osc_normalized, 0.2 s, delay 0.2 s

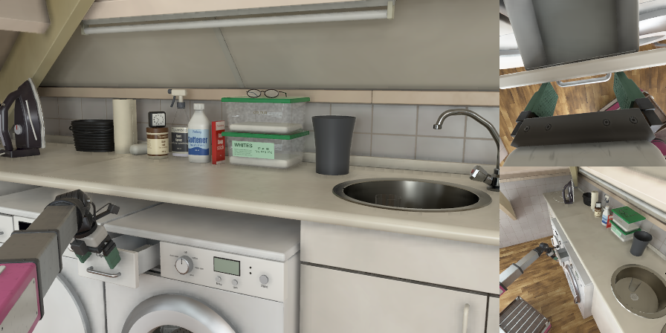R 870 -43 802, 38 -25 -89, -55 -84 1, 94. Camera -503 -307 1281, 98 -10 -17, -10 -99 0

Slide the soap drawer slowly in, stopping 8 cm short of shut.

[0.041, -0.026, 0.000, -0.003, -0.018, -0.003, -1.00]
